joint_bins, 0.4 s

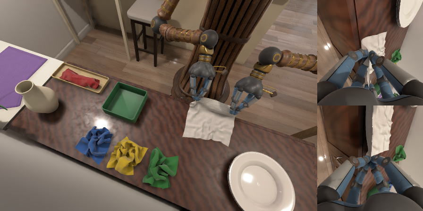R joints 74 29 -118 133 -2 -85 92, 572 -58 67, 67 14 -73, 63 -64 45, 1, tips 0 -12 181, 13 3 182, 0 9 182, -11 -1 181. L joints 72 51 -119 135 7 -78 -69, 583 145 67, 67 -11 -74, 58 70 42, 0, tips 0 7 182, 15 -4 182, 2 -11 184, -12 -1 183. Torso joints 354. Base. Camera 1036 -112 745, -44 -15 -88, -35 93 2

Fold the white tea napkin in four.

141 138 98 123 108 148 147 0 128 128 128 129 128 128 128 129 128 128 128 128 140 125 104 123 99 144 135 0 128 128 128 128 128 128 128 128 128 128 128 128 128 128 128 128
